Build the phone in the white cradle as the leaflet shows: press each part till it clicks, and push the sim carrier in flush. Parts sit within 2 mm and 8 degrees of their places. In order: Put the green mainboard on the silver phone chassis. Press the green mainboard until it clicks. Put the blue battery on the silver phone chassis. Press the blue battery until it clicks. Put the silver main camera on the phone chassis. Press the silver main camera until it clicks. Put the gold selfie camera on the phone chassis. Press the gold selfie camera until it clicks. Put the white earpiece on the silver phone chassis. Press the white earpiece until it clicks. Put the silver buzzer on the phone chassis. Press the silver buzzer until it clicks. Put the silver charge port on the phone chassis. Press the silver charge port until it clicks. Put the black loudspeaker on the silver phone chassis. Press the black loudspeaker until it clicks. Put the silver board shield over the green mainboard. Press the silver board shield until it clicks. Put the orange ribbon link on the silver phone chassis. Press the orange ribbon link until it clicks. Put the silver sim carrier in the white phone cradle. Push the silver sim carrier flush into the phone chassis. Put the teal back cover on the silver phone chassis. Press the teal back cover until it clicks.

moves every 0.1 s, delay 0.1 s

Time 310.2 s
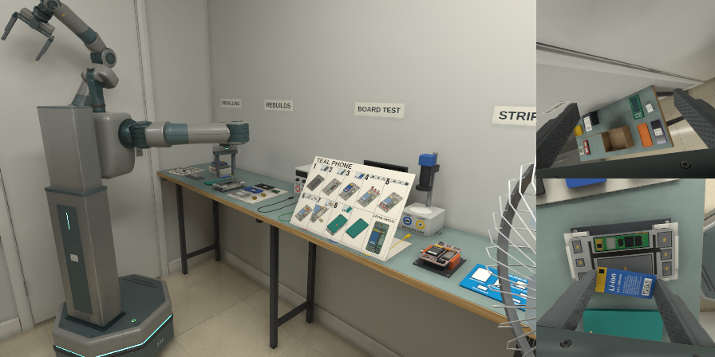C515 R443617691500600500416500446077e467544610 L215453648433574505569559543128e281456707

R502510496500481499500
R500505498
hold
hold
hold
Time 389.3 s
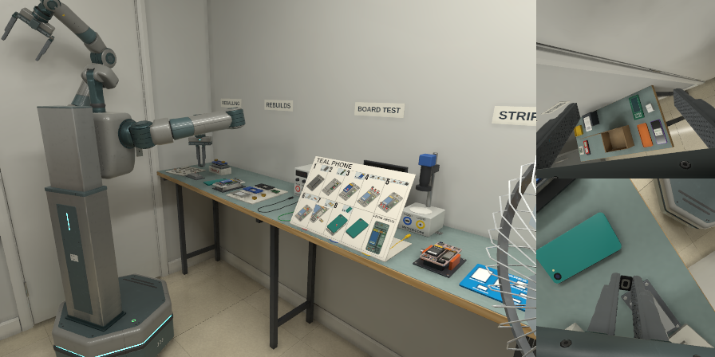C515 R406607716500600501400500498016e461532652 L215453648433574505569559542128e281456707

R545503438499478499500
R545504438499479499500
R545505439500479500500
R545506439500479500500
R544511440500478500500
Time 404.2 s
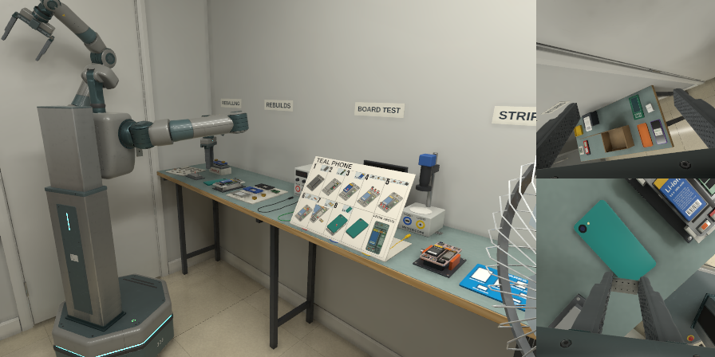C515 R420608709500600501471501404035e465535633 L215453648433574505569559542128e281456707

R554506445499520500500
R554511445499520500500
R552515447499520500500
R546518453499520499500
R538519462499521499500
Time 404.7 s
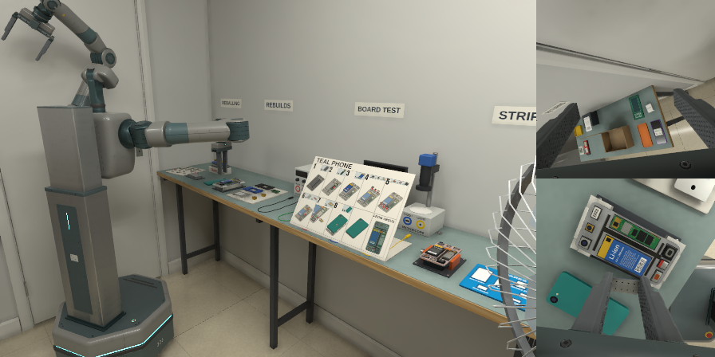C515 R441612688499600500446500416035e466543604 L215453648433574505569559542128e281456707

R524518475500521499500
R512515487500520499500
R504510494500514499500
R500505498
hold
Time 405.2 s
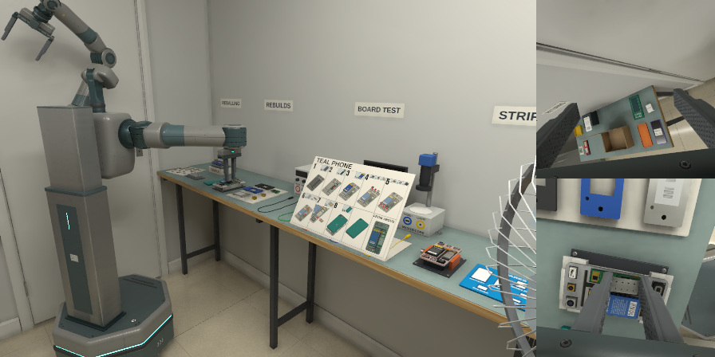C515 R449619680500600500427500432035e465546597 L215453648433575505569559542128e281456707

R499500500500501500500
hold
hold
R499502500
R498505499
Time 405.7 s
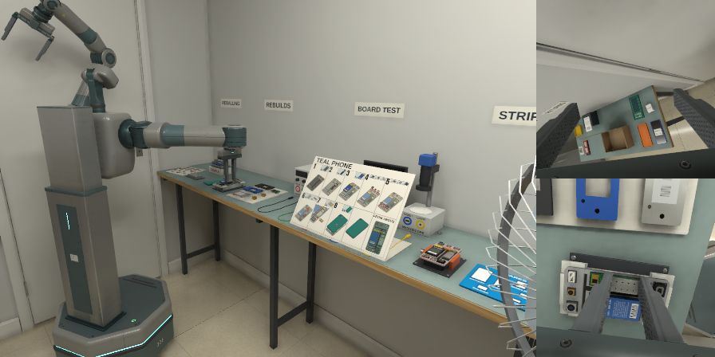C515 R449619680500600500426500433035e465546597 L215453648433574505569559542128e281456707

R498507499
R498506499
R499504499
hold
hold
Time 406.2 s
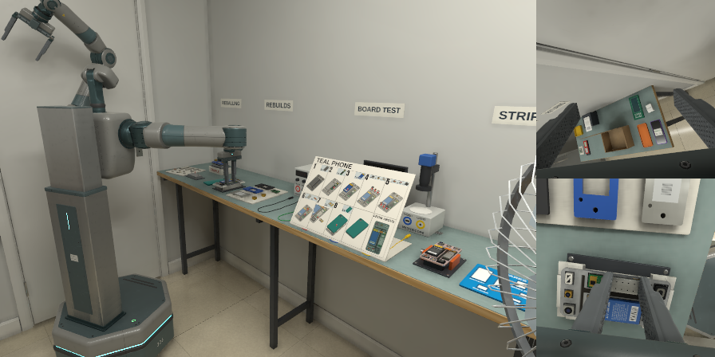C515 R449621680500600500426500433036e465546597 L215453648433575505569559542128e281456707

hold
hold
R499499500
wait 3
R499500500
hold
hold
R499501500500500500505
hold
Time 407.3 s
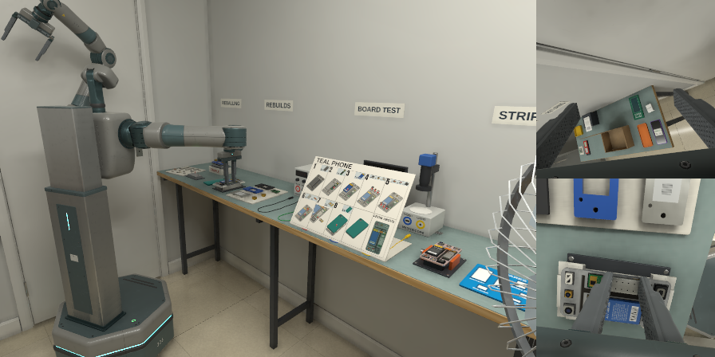C515 R449621680500600500426500433037e465546597 L215453648433575505569559542128e281456707

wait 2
R499498500
R499494500
R498493500
R497493502
R496495502
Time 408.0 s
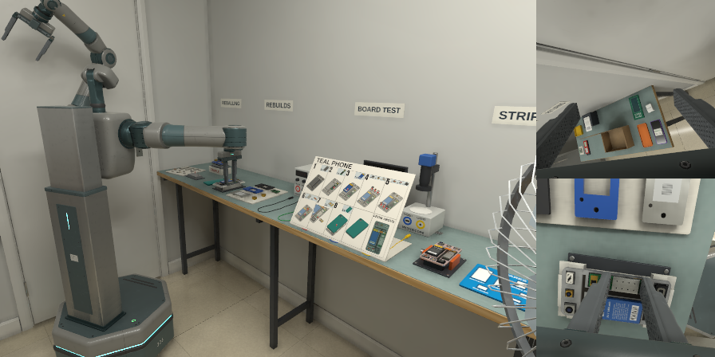C515 R449620680500600500426500433040e465546597 L215453649433574505569559542128e281456707

hold
hold
hold
R499499499500500500460
hold
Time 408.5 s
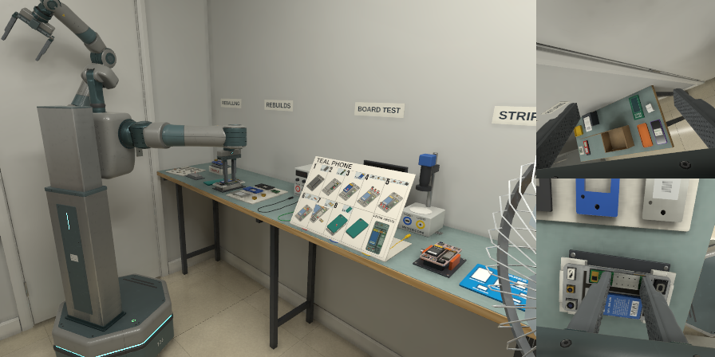C515 R449620681500600500426500433040e465546598 L215453648433575505569559542128e281456707

hold
hold
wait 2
R499501500
R499504500
R499508500
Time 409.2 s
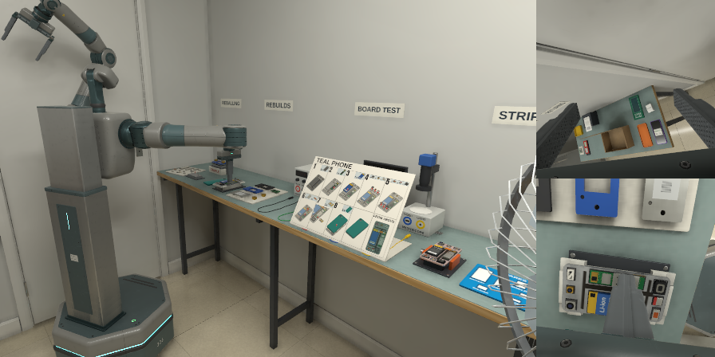C515 R449620681500600500426500433000e465546598 L215453648433574505569559542128e281456707

R499512499
R498513499
hold
hold
hold
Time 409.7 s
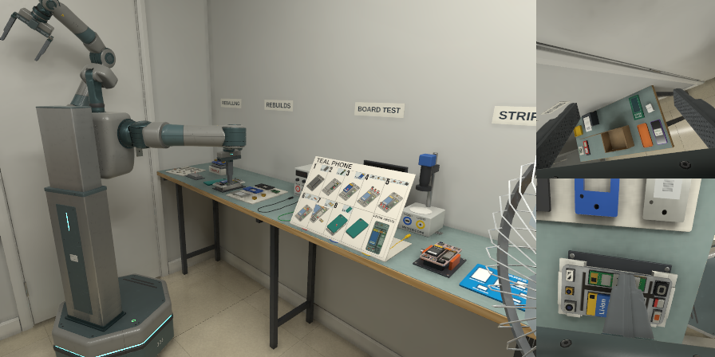C515 R449621681500600501426501433000e465546598 L215454648434575505569559542128e281456707

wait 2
R499500499
R497489501500499500521
R488480509500494500500
R477471521500489500500e504487526
R464467533500484500500e505480545
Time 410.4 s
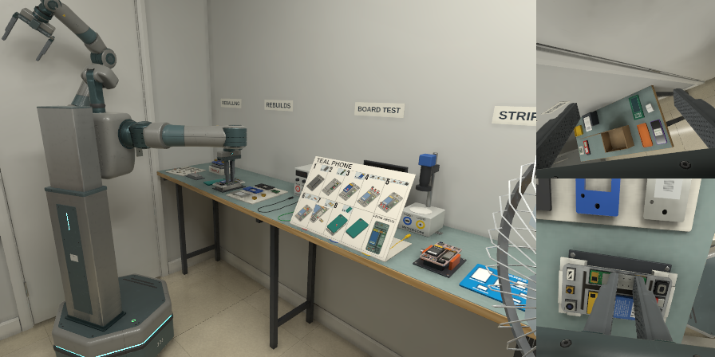C515 R448620682500600500427500432021e465546599 L216453649433574505569559542128e281456707

R457470542500482500500
R452477548500481500500
R449484551500481500500
R447490552500481500500
R446493552500481500500
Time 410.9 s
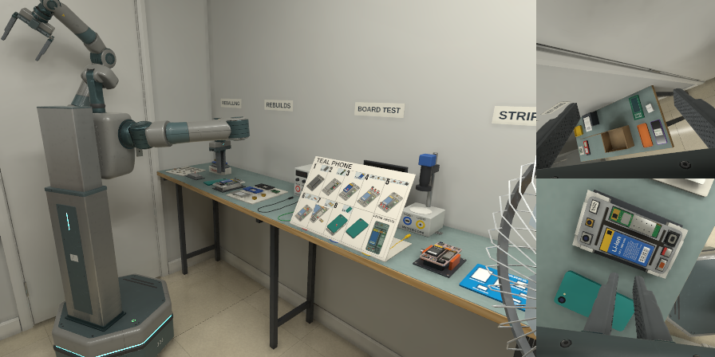C515 R433610697500600500444500417021e467539620 L215453649434575505569559542128e280456707

R445494553500481500500e487485577
R445494553501481500500e482486576
R445495553501481500500e477487576
R445496553501481501500e474489572
R445497554500481501500
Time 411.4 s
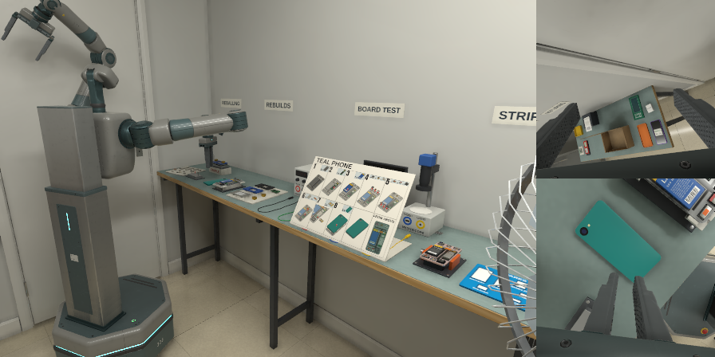C515 R411608720501600500469500405021e459532655 L215453648433575505569559542128e281456707

R446498554500481501500
R446499554501481500500
R445500553501481500500
R445500553501481500500
R445501553501481500500e453501560
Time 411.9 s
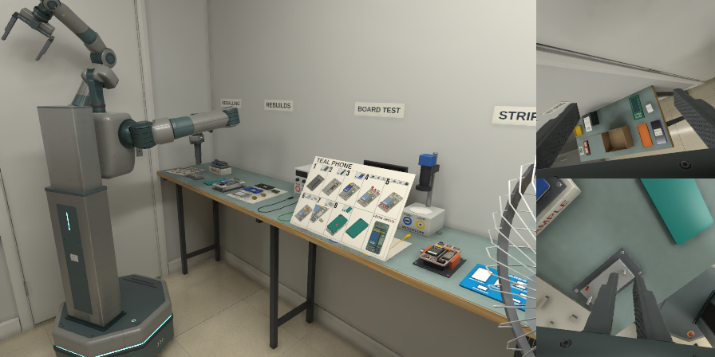C515 R390607741500600499494499400021e445531682 L215453648433575505569559542128e281456707

R446502553501481500500e450501557
R446503553501480500500
R446503553501481500500
R446504553501481500500
R446504554501481500500
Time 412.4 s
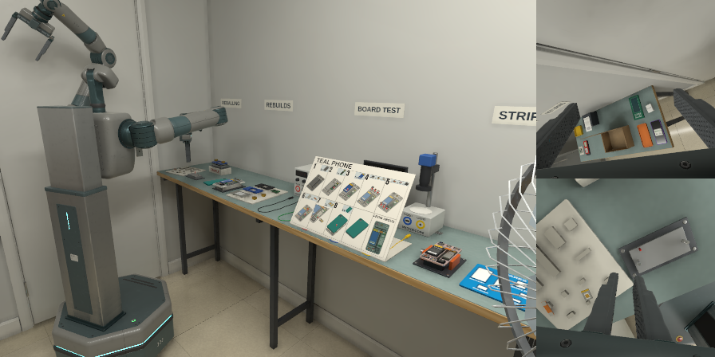C515 R370608762500600499520499402021e425532703 L215454649434575505569559542128e281456707

R447507553501481500500
R449516551501481500500
R453525547501481500500
R460531540501481500500
R468530532502481500500
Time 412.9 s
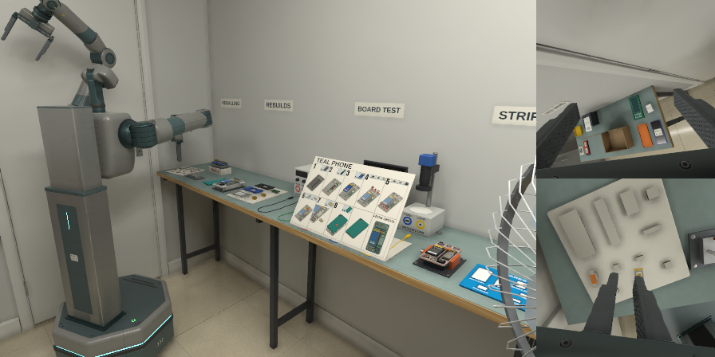C515 R350614782500600499544499410021e401539718 L215454649434575505569559542128e281456707

R480526520502481500500
R490520510501482500500
R497512504501486500500
R500506501
hold
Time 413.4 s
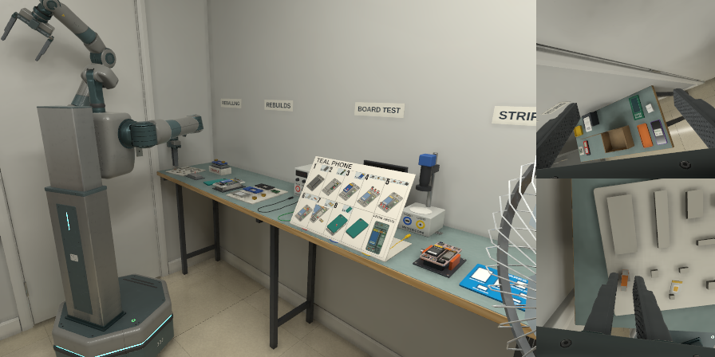C515 R343623789500600500564499423021e393545721 L215454649434575505569559542128e281456707

hold
hold
hold
R500506499
R500511499
R500514499
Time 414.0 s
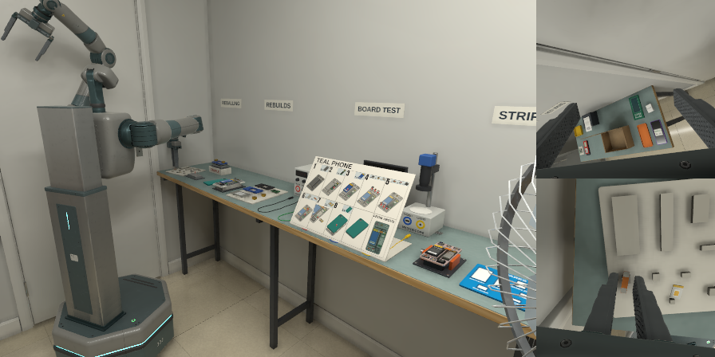C515 R343624789500600500565500424021e393546721 L215454649434575505569559542128e281456707

R500510499
R500506499
hold
hold
hold
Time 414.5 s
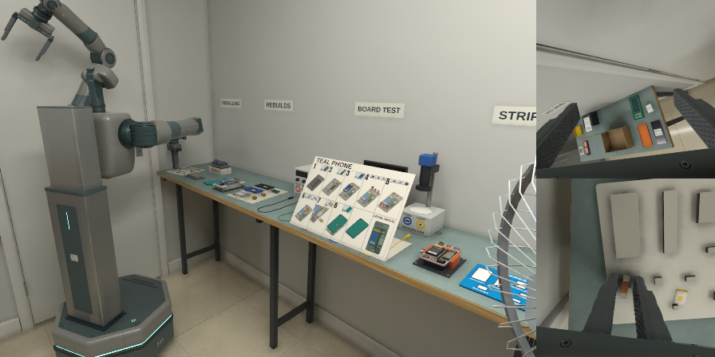C515 R343628789500600500565500424021e393548721 L215454649434575505569559542128e281456707

R500499499500499500497
hold
R500499499500500500497
hold
R500499499500500500497
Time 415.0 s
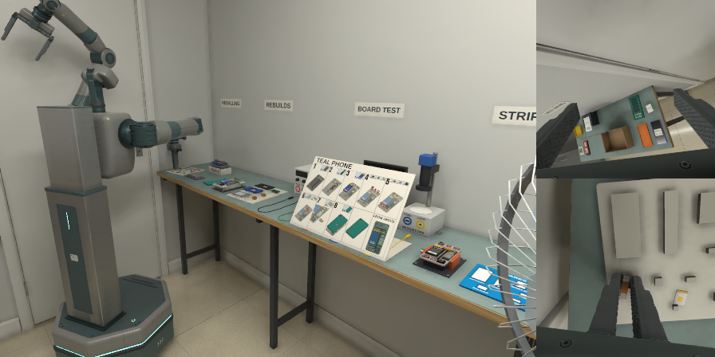C515 R343628789500600500566500425015e393548721 L215454649434575505569559542128e281456707

hold
R500499499500500500497
hold
R500499499500500500497
hold
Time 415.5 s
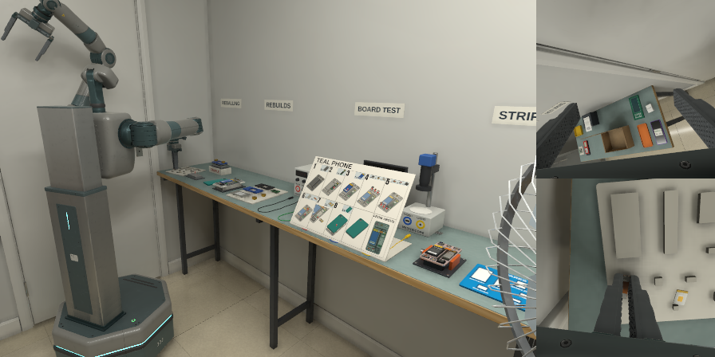C515 R343628789500600500566500425008e393548721 L215454649434575505569559542128e281456707

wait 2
R500491498
R501482497501501500500
R509471491501506500500
R519464482500511500500
R530459473500516500500
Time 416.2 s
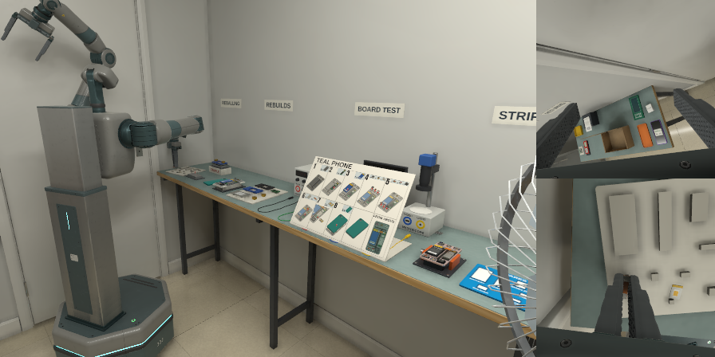C515 R345621787500600500562500422008e396543720 L215454649434575505569559542128e281456707

R538458465500518500500e549469476
R545465459500519500500e556474470
R551476454500519500500e559478465
R554486450499520501500
R556491449499520501500
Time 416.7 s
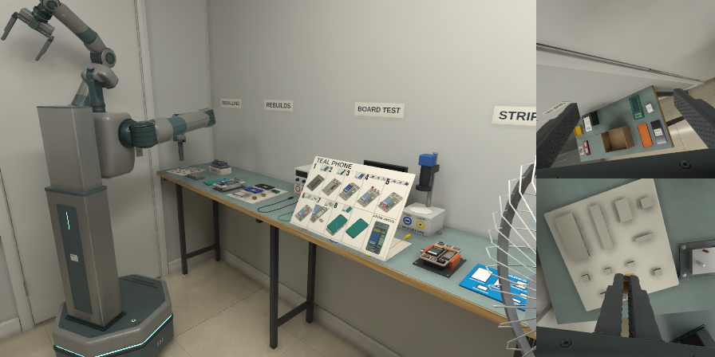C515 R360610774501600501544501410008e413535711 L215454648434575505569559542128e281455707

R556494448499520501500
R557495448499519500500
R556496448499519500500
R556497448499519500500
R556497449499519500500e545496444
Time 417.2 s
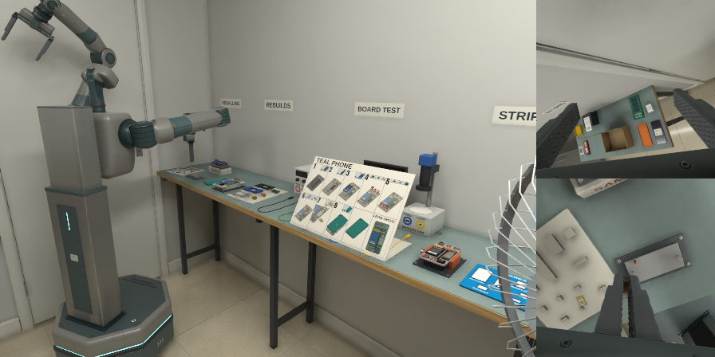C515 R384608753500600501516501401008e440532689 L215454648433575505569559542128e281456707

R556498449499519500500
R556498449499519500500
R555499449499519500500
R555500449499519500500
R555500449499519500500
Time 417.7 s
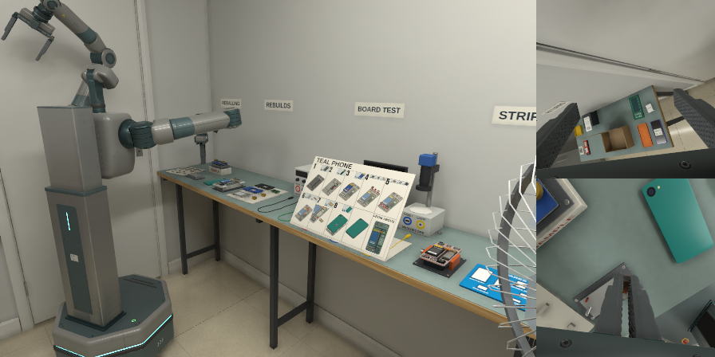C515 R406607734500600501491501400008e456532665 L215453648433574505569559542128e281456707

R555502449499519499500e526507434
R555502449499519499500e522508434
R555503450499519499500e519508432
R555504450500520500500e515509431
R555504450500520500500e511512433
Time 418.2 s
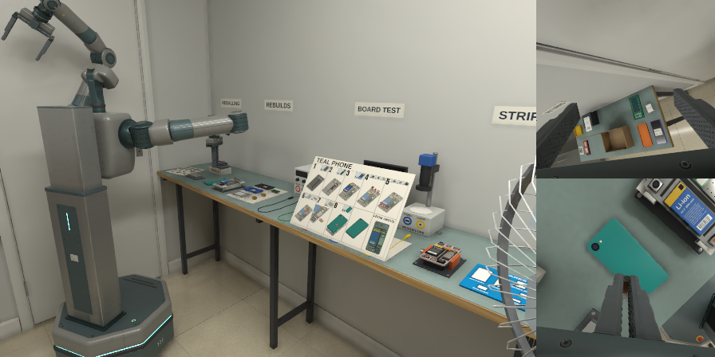C515 R428609714500600500466500406008e465535638 L215453648433574505569559542128e281456707

R555506450500520500500e508513432
R554510450499519500500
R552514451499519499500
R546517457499519499500
R538517465500519499500
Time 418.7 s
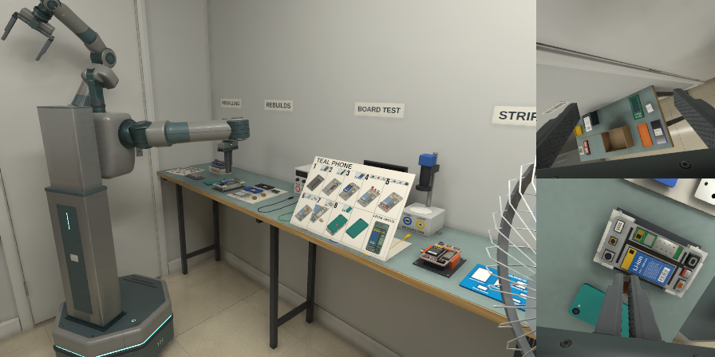C515 R449613696500600500443500418008e467541613 L215453648433574505569559542128e281456707

R525516477500519499500
R512515487500518500500
R504510495500513500500
hold
hold
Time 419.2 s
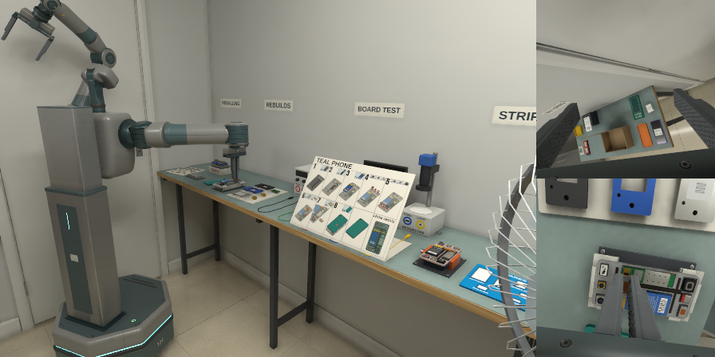C515 R455618690500600500427500432008e466544606 L215453648433575505569559542128e281456707

R499499499500501499500
hold
hold
R498499500500500500500
hold
hold
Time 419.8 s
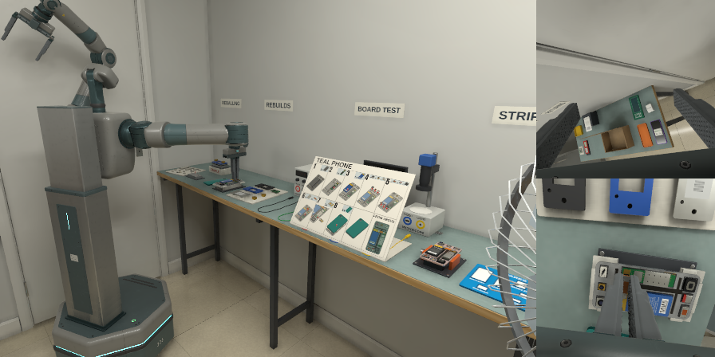C515 R455619690500600500426500433008e466544606 L215453648433574505569559542128e281456707

R499502500
R499505500
R500507500
R499507499
hold
R499502499
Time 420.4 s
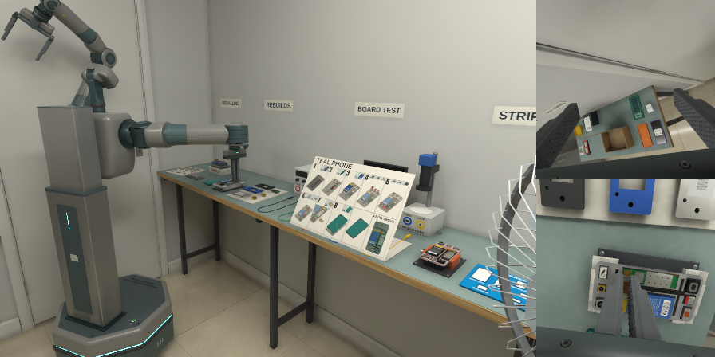C515 R455621690500600500426500433008e466544606 L215453648433574505569559542128e281456707

hold
hold
hold
R499500499500500500506
hold
hold
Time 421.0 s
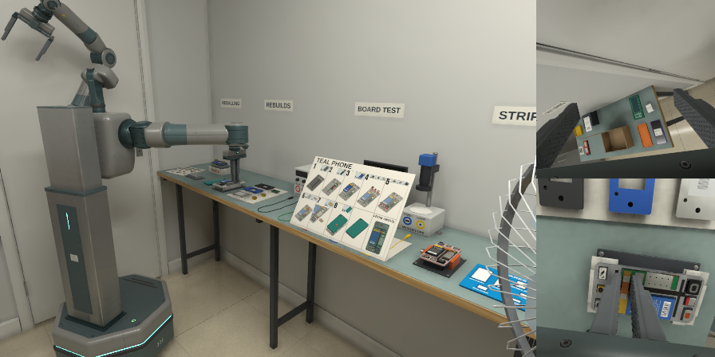C515 R455621690500600500426500433014e466545606 L215453648433574505569559542128e281456707

hold
R499497500
R499493500
R498491501
R496492503
R495495503
hold
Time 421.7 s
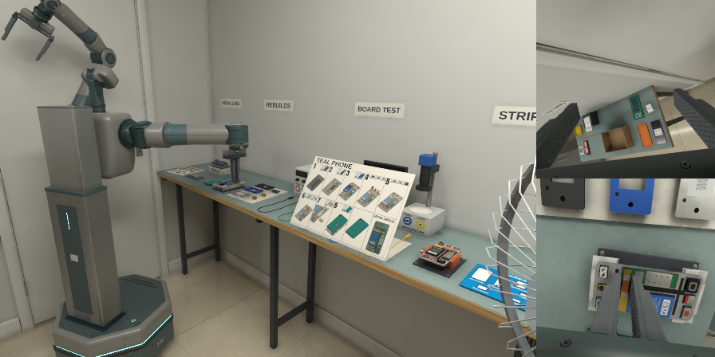C515 R455620690500600500426500433014e466544607 L215453648433574505569559542128e281456707

R497498501
hold
R498499500500500500486
hold
hold
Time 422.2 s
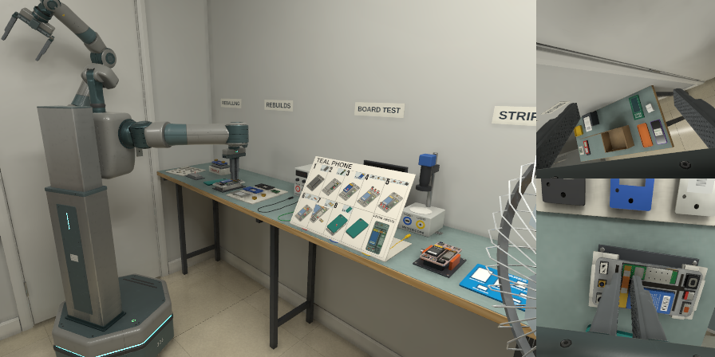C515 R454619691500600500426500433000e466544607 L215453648433574505569559542128e281456707

hold
R499500500
R499503499
R499507499
R499509499
R499508499
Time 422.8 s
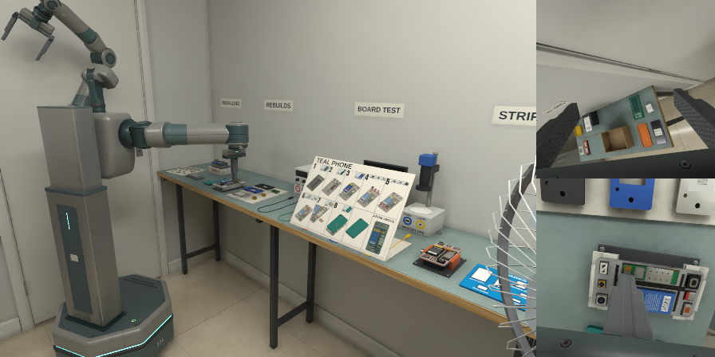C515 R454621691500600500426500433000e466544607 L215453648433575505569559542128e281456707

hold
hold
hold
R499498499
R498488501500499500526
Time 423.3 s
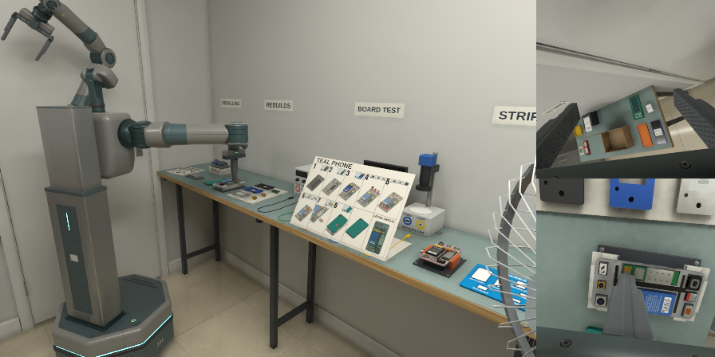C515 R454621691500600501426500433000e466544607 L215454648434575505569559542128e281456707

R488480509500493500500
R476471519500487500500e501487525
R461469530500482500500e501481541
R452471538500480499500e500480552
R446478544500479499500e498481560
